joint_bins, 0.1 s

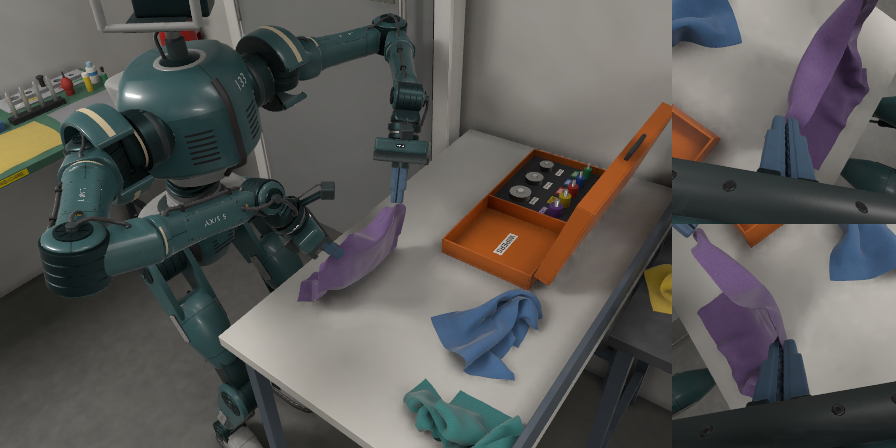R joints 97 38 -105 126 72 -46 30, 389 -4 166, 24 52 -82, 91 -42 0, 3. L joints 74 78 -82 128 95 -54 -20, 383 203 161, 22 -52 -83, -92 -40 1, 2. Torso joints 378. Base. Camera 968 -587 879, -55 56 -62, 76 64 -9

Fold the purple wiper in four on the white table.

127 123 127 119 132 125 127 12 124 120 131 122 120 123 138 10 128 128 128 128
